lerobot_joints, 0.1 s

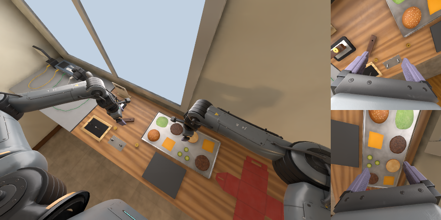R joints 88 7 -106 88 -69 -2 -120, 460 25 249, 3 7 -100, 94 34 5, 94. L joints 69 82 -88 115 -72 -10 -102, 358 429 244, 4 -3 -100, -69 -73 0, 94. Torso joints 712. Base. Camera 218 31 907, 42 23 -88, 47 -88 0
{"right_j1.pos": 88.4, "right_j2.pos": 7.0, "right_j3.pos": -106.4, "right_j4.pos": 87.5, "right_j5.pos": -69.1, "right_j6.pos": -1.7, "right_j7.pos": -119.7, "right_grip.pos": 100, "left_j1.pos": 69.4, "left_j2.pos": 82.3, "left_j3.pos": -87.8, "left_j4.pos": 115.4, "left_j5.pos": -71.6, "left_j6.pos": -9.6, "left_j7.pos": -102.3, "left_grip.pos": 100, "t1.pos": 711.9, "forward.pos": 0.0, "left.pos": 0.0, "turn_left.pos": 0.0}

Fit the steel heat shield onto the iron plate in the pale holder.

{"right_j1.pos": 88.4, "right_j2.pos": 7.1, "right_j3.pos": -106.4, "right_j4.pos": 87.7, "right_j5.pos": -69.1, "right_j6.pos": -1.8, "right_j7.pos": -119.6, "right_grip.pos": 100, "left_j1.pos": 69.3, "left_j2.pos": 82.4, "left_j3.pos": -87.8, "left_j4.pos": 115.5, "left_j5.pos": -71.5, "left_j6.pos": -9.7, "left_j7.pos": -102.3, "left_grip.pos": 100, "t1.pos": 711.9, "forward.pos": 27.1, "left.pos": 0.2, "turn_left.pos": 0.1}
